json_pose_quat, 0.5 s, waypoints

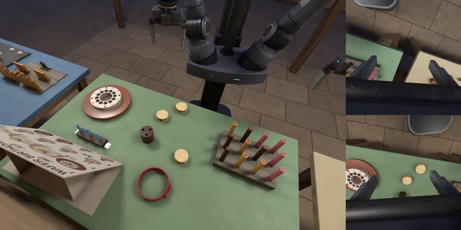R 315 -313 301, 0 0 -100, 0 100 0, 110. L 423 324 250, 0 0 -100, 0 100 0, 110. Base. Camera 984 -186 659, -62 -8 -78, -17 99 3
{"right": {"position": [0.315, -0.313, 0.301], "rotation": [0.001, 0.000, 1.000, 0.001], "gripper": 0.110}, "left": {"position": [0.423, 0.324, 0.250], "rotation": [0.001, 0.000, 1.000, 0.000], "gripper": 0.110}, "base": [0.000, 0.000, 0.000]}

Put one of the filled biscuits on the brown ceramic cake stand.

{"right": {"position": [0.319, -0.310, 0.300], "rotation": [-0.001, 0.000, 1.000, 0.000]}, "left": {"position": [0.426, 0.325, 0.248], "rotation": [-0.001, 0.000, 1.000, 0.000]}, "base": [0.100, 0.042, -0.060]}
